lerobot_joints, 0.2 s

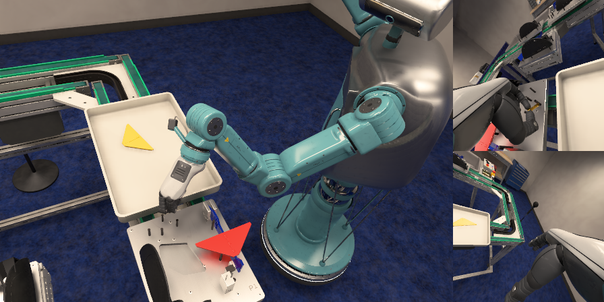R joints 138 4 -79 61 -94 101 -122, 520 0 1306, 0 0 -100, 100 0 0, 96, tips 15 -12 123, 21 106 124, 4 106 125. L joints 52 22 20 95 -31 -115 34, 482 557 988, 0 0 -100, -12 -99 0, 0, tips 18 -35 106, 19 -56 107, 7 -45 65. Torso joints 264. Camera 304 941 1644, 13 -67 -73, -94 -31 12
{"right_j1.pos": 138.5, "right_j2.pos": 3.5, "right_j3.pos": -78.9, "right_j4.pos": 61.3, "right_j5.pos": -93.6, "right_j6.pos": 100.9, "right_j7.pos": -122.4, "right_grip.pos": 100, "right_thumb_x.pos": 15.0, "right_thumb_y.pos": -12.0, "right_thumb_z.pos": 123.1, "right_index_x.pos": 21.2, "right_index_y.pos": 105.6, "right_index_z.pos": 124.3, "right_middle_x.pos": 4.0, "right_middle_y.pos": 106.3, "right_middle_z.pos": 125.3, "left_j1.pos": 52.3, "left_j2.pos": 22.3, "left_j3.pos": 20.2, "left_j4.pos": 95.3, "left_j5.pos": -30.8, "left_j6.pos": -115.2, "left_j7.pos": 33.7, "left_grip.pos": 0, "left_thumb_x.pos": 17.6, "left_thumb_y.pos": -35.3, "left_thumb_z.pos": 105.7, "left_index_x.pos": 18.7, "left_index_y.pos": -55.7, "left_index_z.pos": 107.3, "left_middle_x.pos": 6.6, "left_middle_y.pos": -44.8, "left_middle_z.pos": 64.6, "t1.pos": 264.0}

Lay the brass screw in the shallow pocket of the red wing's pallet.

{"right_j1.pos": 138.5, "right_j2.pos": 3.5, "right_j3.pos": -78.9, "right_j4.pos": 61.2, "right_j5.pos": -93.6, "right_j6.pos": 100.9, "right_j7.pos": -122.4, "right_grip.pos": 100, "right_thumb_x.pos": 15.0, "right_thumb_y.pos": -12.0, "right_thumb_z.pos": 123.1, "right_index_x.pos": 21.2, "right_index_y.pos": 105.6, "right_index_z.pos": 124.3, "right_middle_x.pos": 4.0, "right_middle_y.pos": 106.3, "right_middle_z.pos": 125.3, "left_j1.pos": 55.0, "left_j2.pos": 20.9, "left_j3.pos": 23.3, "left_j4.pos": 91.4, "left_j5.pos": -38.9, "left_j6.pos": -114.4, "left_j7.pos": 36.6, "left_grip.pos": 0, "left_thumb_x.pos": 17.9, "left_thumb_y.pos": -37.4, "left_thumb_z.pos": 104.8, "left_index_x.pos": 19.1, "left_index_y.pos": -53.8, "left_index_z.pos": 106.3, "left_middle_x.pos": 6.6, "left_middle_y.pos": -44.8, "left_middle_z.pos": 64.5, "t1.pos": 263.4}
